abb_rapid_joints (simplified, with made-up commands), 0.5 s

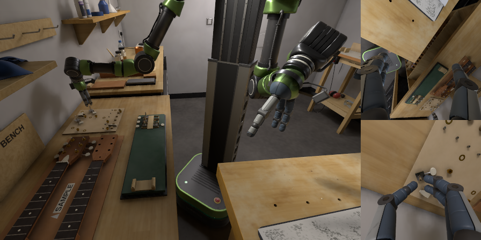R joints 41 25 72 -35 -84 -117, 454 -627 73, -5 7 -100, 28 96 5, 12, tips 0 -15 145, 12 15 147, -12 14 147. L joints 32 -4 141 40 -92 149, 441 322 274, 27 -9 -96, 91 -31 29, 126, tips 0 75 145, 12 -74 147, -12 -74 147. Torso joints 756. Base. Camera 880 360 557, -67 -49 -56, -58 81 -2
T_ROB_R: MoveAbsJ [41.1,24.9,72.4,-35.0,-84.2,-116.6], v10, fine, tool0;
T_ROB_R: g_MoveTo 12.5;
T_ROB_R: Set_thumb [0.0,-15.3,145.4];
T_ROB_R: Set_index [11.5,14.5,146.8];
T_ROB_R: Set_middle [-11.5,13.9,146.6];
T_ROB_L: MoveAbsJ [31.9,-3.5,140.9,40.4,-92.4,148.5], v10, fine, tool0;
T_ROB_L: g_MoveTo 126.1;
T_ROB_L: Set_thumb [0.0,75.2,145.4];
T_ROB_L: Set_index [11.5,-74.1,146.5];
T_ROB_L: Set_middle [-11.5,-74.1,146.5];
Set_torso [755.8];
Set_base [0.0,0.0,0.0];

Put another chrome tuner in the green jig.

T_ROB_R: MoveAbsJ [41.0,25.6,67.4,-35.2,-81.3,-114.3], v50, fine, tool0;
T_ROB_R: g_MoveTo 10.8;
T_ROB_R: Set_thumb [0.0,-14.3,145.4];
T_ROB_R: Set_index [11.5,13.5,146.8];
T_ROB_R: Set_middle [-11.5,12.9,146.6];
Set_base [0.1,-0.1,0.0];
